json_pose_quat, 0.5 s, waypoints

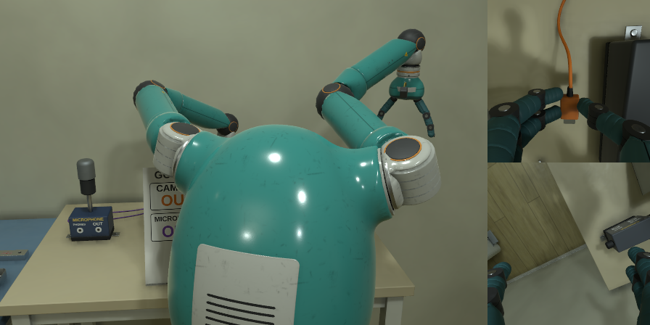R 529 -202 343, 0 0 -100, 0 100 0, 126, tips 0 -75 146, 12 74 147, -12 74 147. L 534 324 81, 0 1 -100, -95 -33 -1, 15, tips 0 18 144, 12 -14 146, -12 -14 146. Base. Camera -878 -247 687, 89 33 -31, 34 -94 -1
{"right": {"position": [0.529, -0.202, 0.343], "rotation": [0.001, 0.000, 1.000, -0.001], "gripper": 0.126, "thumb": [0.000, -0.075, 0.146], "index": [0.012, 0.074, 0.147], "middle": [-0.012, 0.074, 0.147]}, "left": {"position": [0.534, 0.324, 0.081], "rotation": [0.004, -0.814, 0.581, 0.001], "gripper": 0.015, "thumb": [0.000, 0.018, 0.144], "index": [0.012, -0.014, 0.146], "middle": [-0.012, -0.014, 0.146]}, "base": [0.000, 0.000, 0.000]}

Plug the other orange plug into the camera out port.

{"left": {"position": [0.511, 0.210, 0.108], "rotation": [0.001, -0.726, 0.688, 0.001], "gripper": 0.000, "thumb": [0.000, -0.002, 0.136], "index": [0.012, 0.001, 0.140], "middle": [-0.012, 0.000, 0.140]}}
